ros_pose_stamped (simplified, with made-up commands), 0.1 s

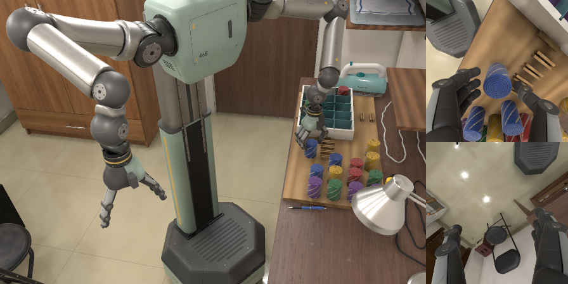R 420 -524 1187, 0 0 -100, 0 100 0, 126, tips 0 -75 145, 23 74 147, 0 74 147, -23 74 147. L 315 326 845, 1 0 -100, 41 91 0, 59, tips 0 39 145, 23 -37 147, 0 -38 147, -23 -38 147. Base. Camera 1081 -757 1880, -63 47 -61, 64 76 -7
right_pose: {position: {x: 0.4203, y: -0.5239, z: 1.1871}, orientation: {x: 0.000, y: -1.000, z: -0.001, w: 0.001}}
right_gripper: {position: 0.1261}
right_thumb: {thumb_x: 0.0000, thumb_y: -0.0753, thumb_z: 0.1451}
right_index: {index_x: 0.0230, index_y: 0.0736, index_z: 0.1467}
right_middle: {middle_x: 0.0000, middle_y: 0.0736, middle_z: 0.1467}
right_ring: {ring_x: -0.0230, ring_y: 0.0736, ring_z: 0.1467}
left_pose: {position: {x: 0.3148, y: 0.3260, z: 0.8452}, orientation: {x: 0.210, y: 0.978, z: 0.001, w: 0.003}}
left_gripper: {position: 0.0593}
left_thumb: {thumb_x: 0.0000, thumb_y: 0.0394, thumb_z: 0.1453}
left_index: {index_x: 0.0230, index_y: -0.0375, index_z: 0.1465}
left_middle: {middle_x: 0.0000, middle_y: -0.0376, middle_z: 0.1469}
left_ring: {ring_x: -0.0230, ring_y: -0.0376, ring_z: 0.1468}
base: {forward: 0.0000, left: 0.0000, turn_left: 0.000}

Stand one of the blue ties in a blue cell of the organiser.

right_pose: {position: {x: 0.4202, y: -0.5240, z: 1.1870}, orientation: {x: 0.000, y: -1.000, z: 0.000, w: 0.001}}
left_pose: {position: {x: 0.3151, y: 0.3261, z: 0.8454}, orientation: {x: 0.210, y: 0.978, z: 0.001, w: 0.003}}
left_gripper: {position: 0.0547}
left_thumb: {thumb_x: 0.0000, thumb_y: 0.0359, thumb_z: 0.1453}
left_index: {index_x: 0.0230, index_y: -0.0340, index_z: 0.1465}
left_middle: {middle_x: 0.0000, middle_y: -0.0341, middle_z: 0.1469}
left_ring: {ring_x: -0.0230, ring_y: -0.0340, ring_z: 0.1468}
base: {forward: 0.0000, left: -0.0001, turn_left: 0.000}
